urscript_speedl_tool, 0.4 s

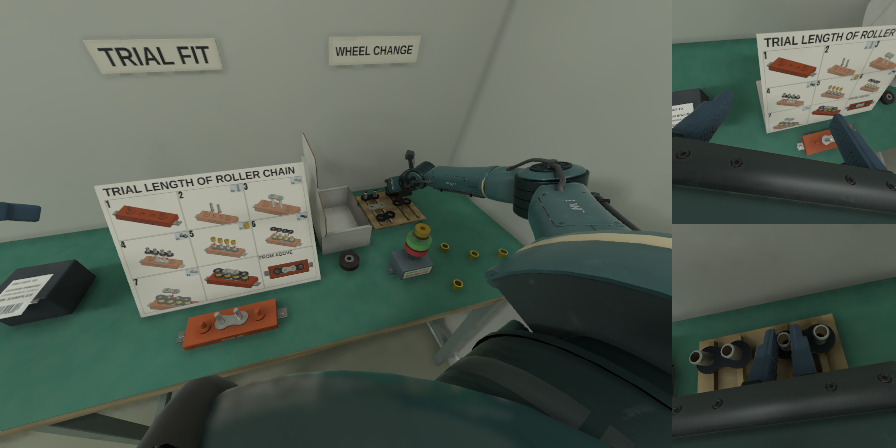R 206 465 715, -20 67 71, 96 0 27, 15. L -445 176 224, 11 71 70, 99 -1 -15, 110. Base. Head -29 42. Camera 509, 0 67 74, 100 0 0

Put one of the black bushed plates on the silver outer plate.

speedl(in_tool([0.138, -0.020, -0.143, 0.00, 0.00, 0.00]), a=5) # right
rq_move(255) # right
speedl(in_tool([0.000, 0.000, 0.000, 0.00, 0.00, 0.00]), a=5) # left
rq_move(0) # left
set_base([0.000, 0.000, 0.000])
set_head([0.00, 0.00])
